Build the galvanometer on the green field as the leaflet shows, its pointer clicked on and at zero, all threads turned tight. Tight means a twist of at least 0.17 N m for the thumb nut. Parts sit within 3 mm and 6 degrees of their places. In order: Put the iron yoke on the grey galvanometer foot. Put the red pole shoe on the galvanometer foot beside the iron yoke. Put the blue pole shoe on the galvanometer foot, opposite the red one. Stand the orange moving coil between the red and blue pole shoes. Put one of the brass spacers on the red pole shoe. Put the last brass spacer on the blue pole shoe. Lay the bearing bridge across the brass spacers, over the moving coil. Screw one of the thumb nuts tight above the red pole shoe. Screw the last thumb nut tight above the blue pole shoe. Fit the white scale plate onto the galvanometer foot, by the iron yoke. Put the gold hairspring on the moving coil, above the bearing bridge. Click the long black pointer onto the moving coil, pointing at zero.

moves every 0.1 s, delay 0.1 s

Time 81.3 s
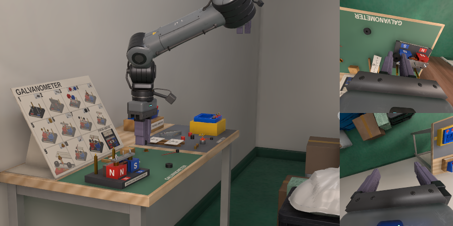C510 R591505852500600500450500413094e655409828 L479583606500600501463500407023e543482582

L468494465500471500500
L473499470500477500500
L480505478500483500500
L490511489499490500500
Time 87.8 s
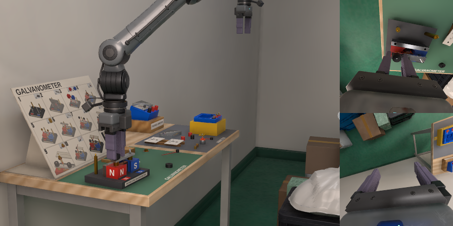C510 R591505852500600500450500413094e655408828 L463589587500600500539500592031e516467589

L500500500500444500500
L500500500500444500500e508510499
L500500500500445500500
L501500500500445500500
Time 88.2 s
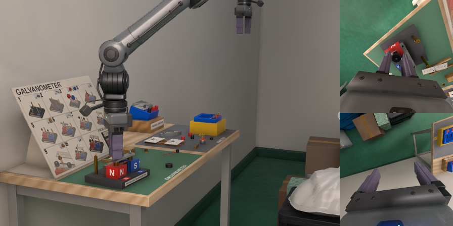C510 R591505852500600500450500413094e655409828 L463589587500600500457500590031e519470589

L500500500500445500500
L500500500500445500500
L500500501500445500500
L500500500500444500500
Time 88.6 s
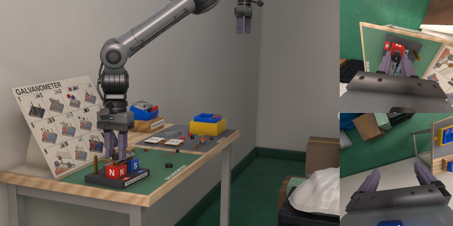C510 R591505852500600500450500413094e655409828 L463589587500600500408500538031e522474589

L500500500500444500500
L500500500500445500500
L500500500500445500500
L500500500500445500500
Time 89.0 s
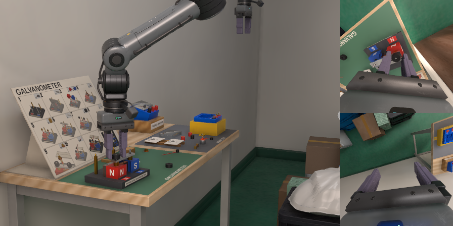C510 R591505852500600500450500413094e655409828 L463588587499600500415500447031e525478590

L500500500500444500500
L500500500500444500500
L500501500501445500500
L500500500501445500500
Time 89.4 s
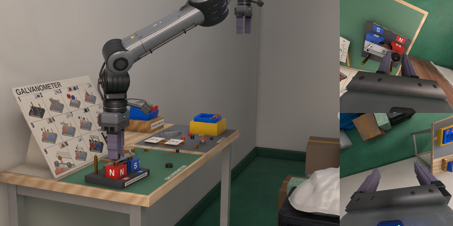C510 R591505852500600500450500413094e655409828 L463588587500600500484500401031e528482591

L500500500500445500500
L500500500500445500500
L500500501500445500500
L500500500500457500470
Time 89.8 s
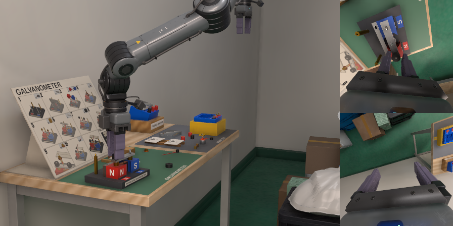C510 R591505852500600500450500413094e655409828 L463589587500600500563500422031e531486594

L500500500500479500500
hold
hold
hold
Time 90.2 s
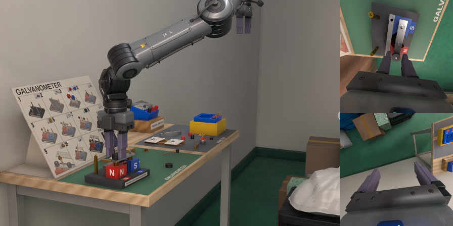C510 R591505852500600500450500413094e655409828 L463588587500600500588500453025e532489596

hold
L500501500500513500500
L500501500500536500500
L500501500500551500500
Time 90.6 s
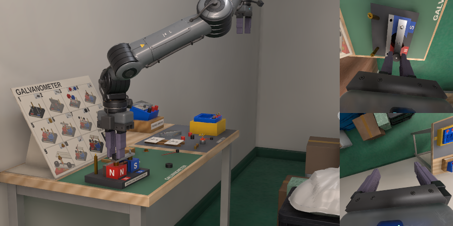C510 R591505852500600500450500413094e655409828 L463588587500600500584500446023e532488595

L500500500500555500500
L500500500500555500500
L500500500500555500500
L500501499500556500500
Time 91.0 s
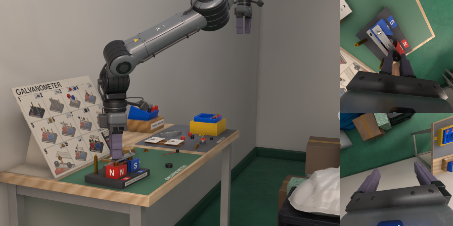C510 R591505852500600500450500413094e655409828 L463588588500600500520500402023e528484593

L500501499500555500500
L500500499500555501500
L500500499500556501500
L500500499499556500500
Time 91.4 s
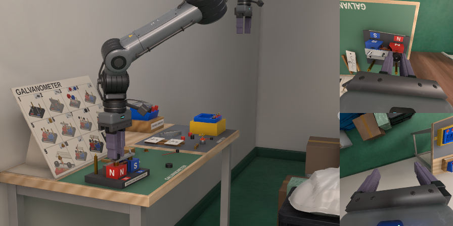C510 R591505853500600500450500413094e655409828 L463588588500600501440500420023e526479591

L500500499499555500500
L500500499499555500500
L500500499499555500500
L500500498500556501500
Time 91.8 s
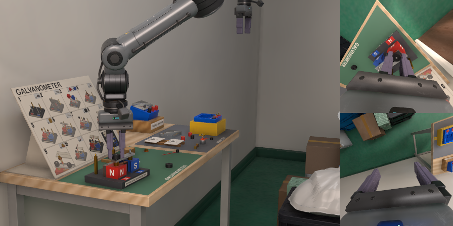C510 R591505852500600500450500413094e655409828 L463589588500600500400500492023e523475589

L499500498500556501500
L499500499499555501500
L499500499499555501500
L499500499500556500500
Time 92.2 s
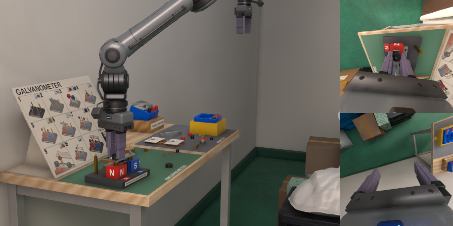C510 R591505852500600500450500413094e655409828 L463589588500600500428500569023e520471589

L499500499500556500500
L499500499500555501500
L499500499500555501500
L499500499500556500500
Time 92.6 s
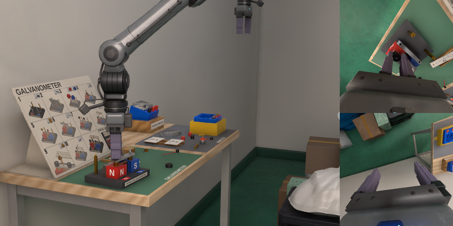C510 R591505852500600500450500413094e655409828 L463589588500600500504500600023e518468588

L499500499500556500500
L499500499500555500500
L499500500500555500500
L499500500500543500500
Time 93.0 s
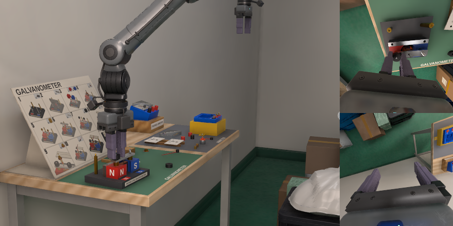C510 R591505852500600500450500413094e655409828 L463589587500600500578500563023e515465589

L499500500500521500500
hold
hold
L499500500500500500510
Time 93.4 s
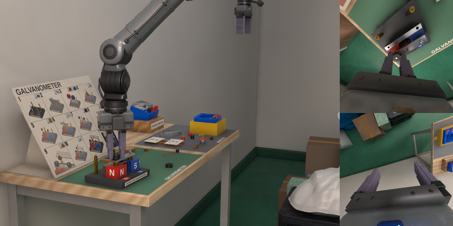C510 R591505852500600500450500413094e655409828 L463589587500600500596500528023e514464589

L499500500500500500508
hold
hold
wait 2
L501501501500496500500
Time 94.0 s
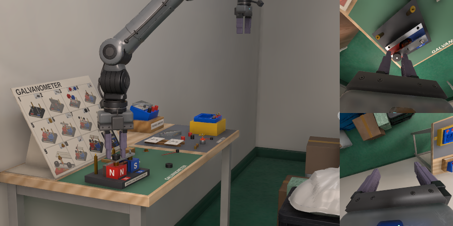C510 R591505852500600500450500413094e655409828 L463589587500600500596500528031e514464589

L500500500500476500500
L500500500500455500500
L501500500500446500500
L501501501500445500500
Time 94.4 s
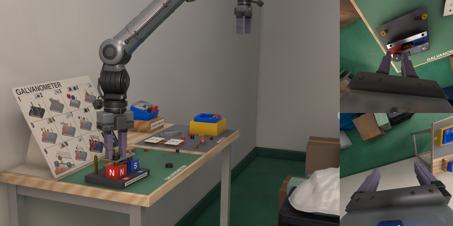C510 R591505852500600500450500413094e655409828 L463589587500600500580500560031e515465589

L500500500500445500500
L499500500500445500500
L500500499500445500500
L500500500500444500500
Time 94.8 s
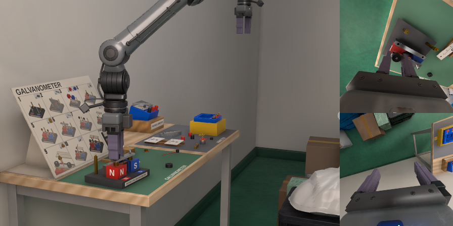C510 R591505852500600500450500413094e655409828 L463589587500600500509500600031e517468589

L500500500500444500500
L500500500500445500500
L500500500500445500500e508511501
L500500500500445500500
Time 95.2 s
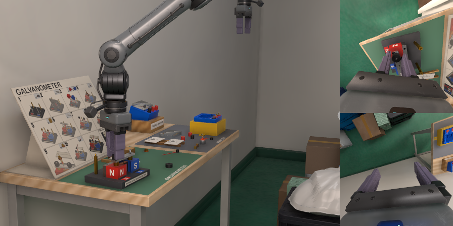C510 R591505852500600500450500413094e655409828 L463589587500600500431500573031e520471589

L501500500500445500500
L500500500500444500500
L500500500500444500500
L500501501500445500500
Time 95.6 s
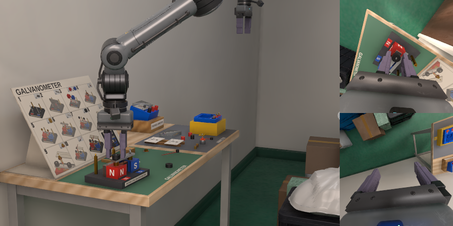C510 R591505852500600500450500413094e655409828 L463589587500600500400500507031e523475589

L500500500500445500500
L500500500500445500500
L500500500500445500500
L500500501500445500500
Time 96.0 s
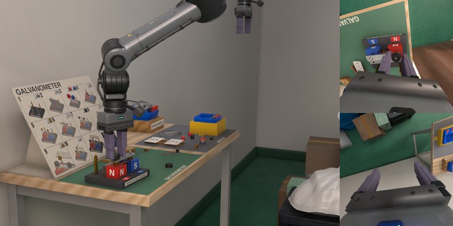C510 R591505852500600500450500413094e655409828 L463589587500600500428500430031e525479591

L500500500500444500500
L500500500500444500500
L500501500500445500500
L500501500500445500500
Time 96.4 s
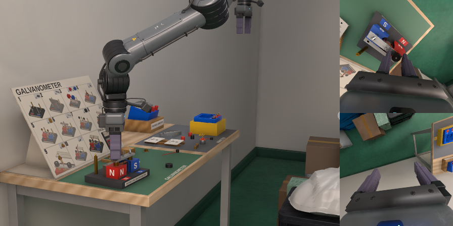C510 R591505852500600500450500413094e655409828 L463589587500600500515500401031e528484593

L500500500500445500500
L500500500500449500470
L500500500500468500500
hold
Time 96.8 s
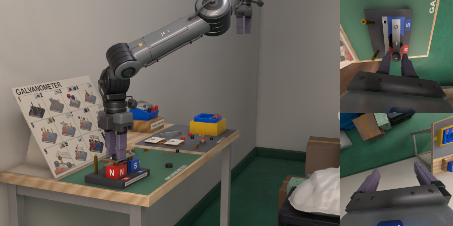C510 R591505852500600500450500413094e655409828 L463589587500600500577500437031e531488595

hold
L500500500500500500500
hold
L500500500500504500500
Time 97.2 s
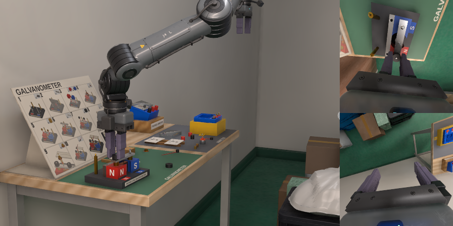C510 R591505852500600500450500413094e655409828 L463589587500600500588500452023e532489596

L500500500500524500500
L500500500500544500500
L500500500500554501500
L500500500500556501500
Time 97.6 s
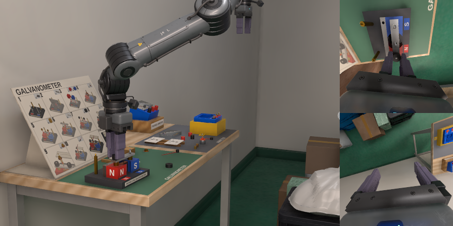C510 R591505852500600500450500413094e655409828 L463589587500600500566500425023e530487595

L500500500500555500500
L500500500500555500500
L500500499500555500500
L500500499499556500500
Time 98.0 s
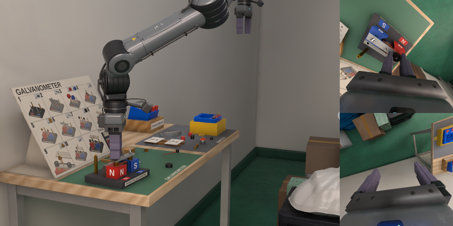C510 R591505852500600500450500413094e655409828 L463589588500600500488500401023e527482592

L500500499500556500500
L500500499500555500500
L500500499499555500500
L500500499499555500500
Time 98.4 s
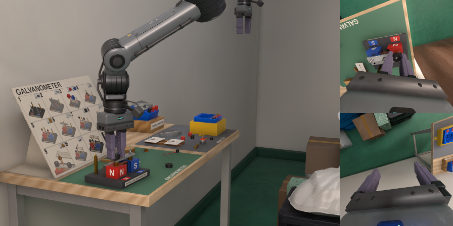C510 R591505852500600500450500413094e655409828 L463589588500600501418500443023e524478590

L500500499500555500500
L500500499500556501500
L499500499499556501500
L499500499499556501500
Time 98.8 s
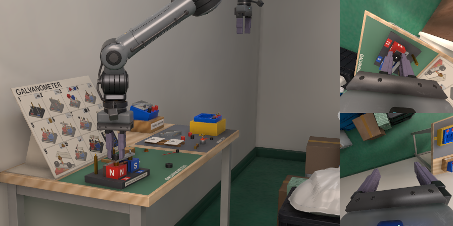C510 R591505852500600500450500413094e655409828 L463589588500600501401500513023e522474589

L499500499500555501500
L499500499500555500500
L499500499500556500500
L499500499500556501500
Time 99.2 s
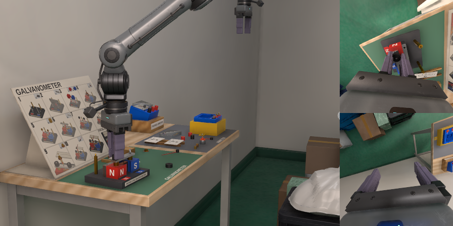C510 R591505852500600500450500413094e655409828 L463589588500600500453500588023e519470589

L499500499500555501500
L499500499500555500500
L499500499500556500500
L499500499500556500500
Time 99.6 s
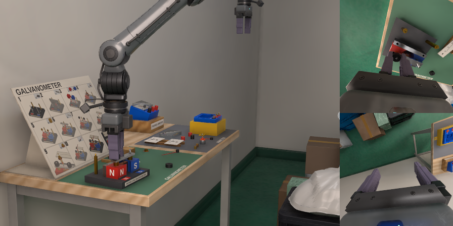C510 R591505852500600500450500413094e655409828 L463589588500600500535500594023e517467589

L499500499500555500500
L499500499500551500500
L499500499500532500500
L499500500500512500500
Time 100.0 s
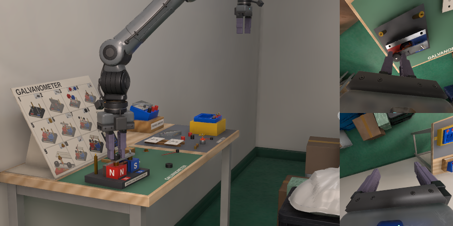C510 R591505853500600500450500413094e655409828 L463589588500600500593500538023e515464589

hold
hold
L499500499500499500510
L499500499500499500508
hold
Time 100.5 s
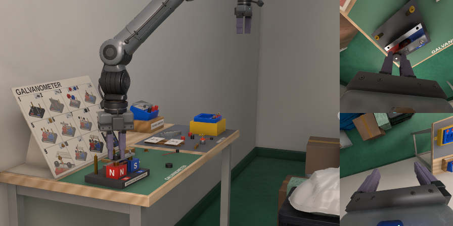C510 R591505853500600500450500413094e655409828 L463589588500600500596500528023e514464589

hold
L500500502500496500500
L500500503500476500500
L500500500500455500500
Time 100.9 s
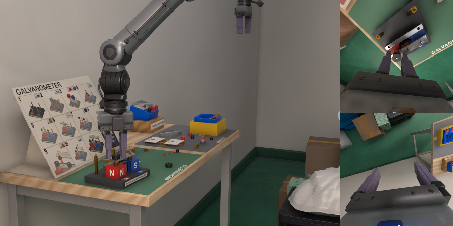C510 R591505852500600500450500413094e655409828 L463589587500600500594500535031e514464589

L500500499500445500500
L500500501500444500500
L500500501500444500500
L500500500500444500500
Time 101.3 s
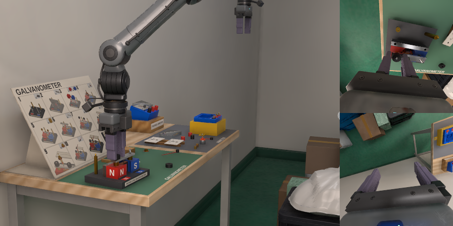C510 R591505852500600500450500413094e655409828 L463589588500600500539500592031e516467589

L500500499500444500500
L500500500500444500500
L500501500500444500500
L500500500500443500500
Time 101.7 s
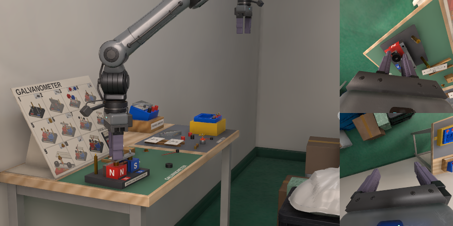C510 R591505852500600500450500413094e655409828 L463589587500600500456500590031e519470589

L500500500500443500500e508511502
L500500500500444500500
L501501500500444500500
L500500500500444500500
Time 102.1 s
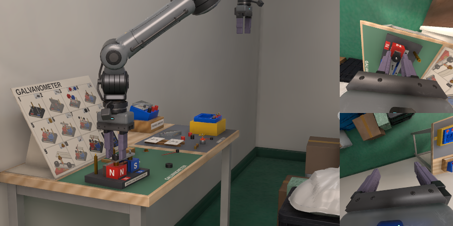C510 R591505852500600500450500413094e655409828 L463589587500600500403500525031e522474589

L500500500500444500500
L500500500500444500500
L500500500500444500500
L500500500500444500500
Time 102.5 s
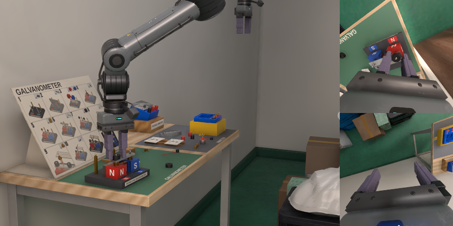C510 R591505852500600500450500413094e655409828 L463589587500600500418500443031e524478590

L500500501500445500500
L500500501500444500500
L500501500500444500500
L500500499500448500470
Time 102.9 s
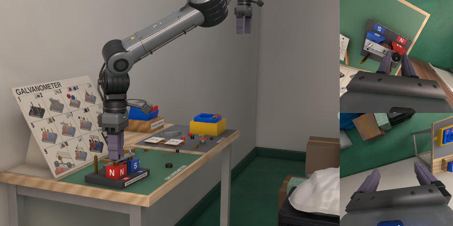C510 R591505852500600500450500413094e655409828 L463589587500600500489500401031e527482592

L500500500500468500500
L500500500500489500500
hold
hold
